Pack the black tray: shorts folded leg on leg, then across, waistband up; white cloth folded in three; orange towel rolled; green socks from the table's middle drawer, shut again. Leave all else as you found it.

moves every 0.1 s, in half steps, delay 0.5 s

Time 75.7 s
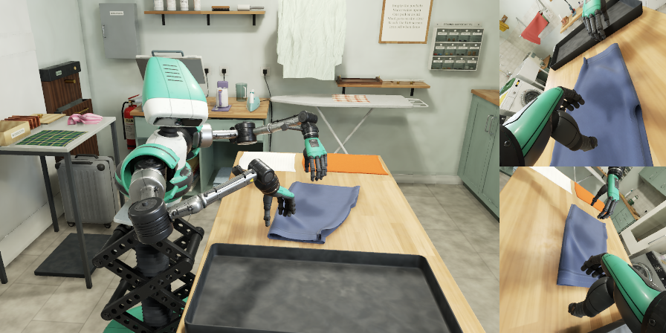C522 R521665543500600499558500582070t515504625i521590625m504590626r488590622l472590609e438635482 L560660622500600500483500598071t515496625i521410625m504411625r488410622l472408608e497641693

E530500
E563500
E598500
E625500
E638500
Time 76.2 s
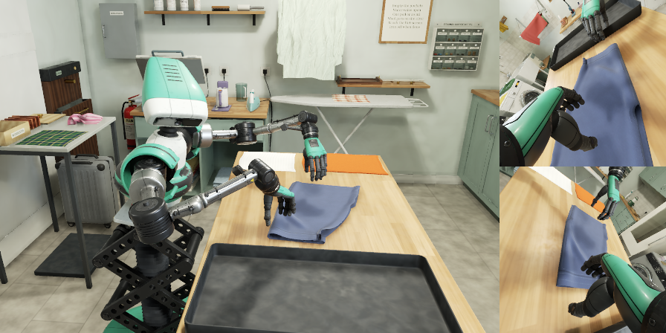C522 R521665543500600500558500582070t515504625i521590625m504590626r488590622l472590609e438635482 L560660622501600500482500598071t515496625i521410625m504411625r488410622l472408608e497642693

E634500
E615500
E581500
hold
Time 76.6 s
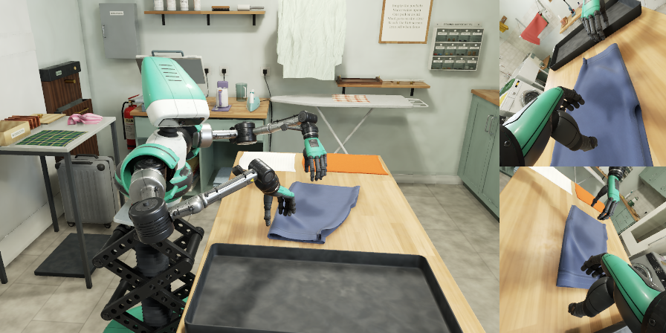C522 R521665543500600500558500582070t515504625i521590625m504590626r488590622l472590609e438635482 L560660622501600500482500598071t515496625i521410625m504411625r488410622l472408608e497642693

hold
hold
hold
hold
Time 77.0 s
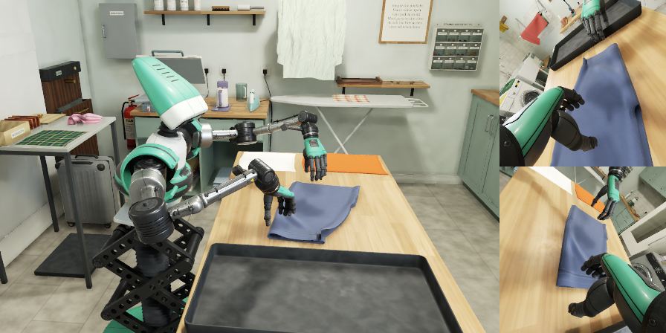C522 R521665543500600500558500581070t515504625i521590625m504590626r488590622l472590609e438635482 L560660622501600500482500598071t515496625i521410625m504411625r488410622l472408608e497642693

hold
hold
Re500492500
R500500502 B500499500
R501498504 B500498500
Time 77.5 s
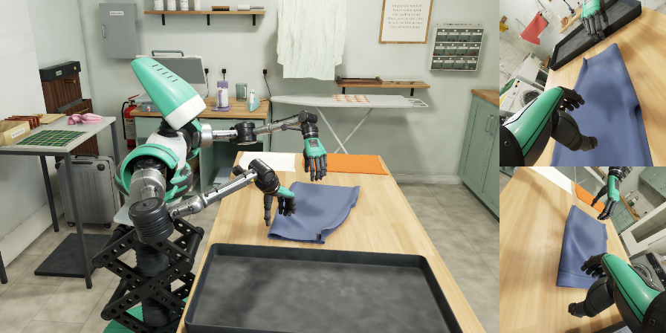C522 R521665543500600500558500581070t515504625i521590625m504590626r488590622l472590609e438635482 L560660622501600500482500598071t515496625i521410625m504411625r488410622l472408608e497642693

R499500506 B500497500
R499500508 B500496499
R500500510 B500495500
R500500512 B500494500
R501500514 B500493500
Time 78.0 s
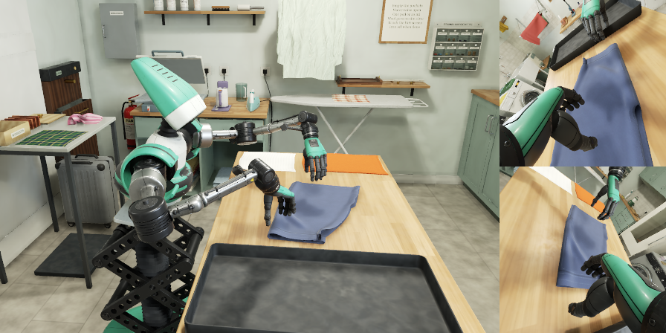C522 R521665543500600500558500582070t515504625i521590625m504590626r488590622l472590609e438634481 L560660622501600500482500598071t515496625i521410625m504411625r488410622l472408608e497642693

R501498516 B500492500
R503498516 B500492500
R501498518 B500491500
R502500520 B500490500
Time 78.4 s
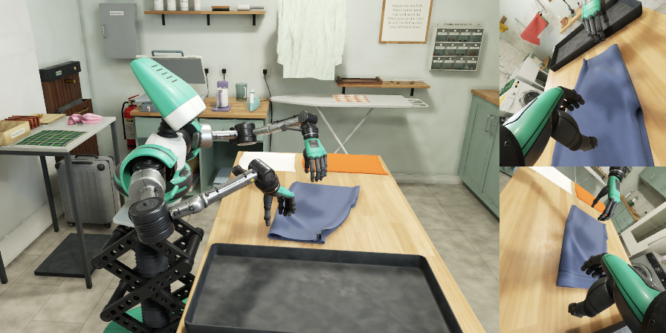C522 R521665543500600500558500582070t515504625i521590625m504590626r488590622l472590609e439634480 L560660620501600500482500598071t515496625i521410625m504411625r488410622l472408608e497642691

R500500522 B500489500
R502500522 B500488500
R501500526 B500487500
R501500528500498500500 B500486500
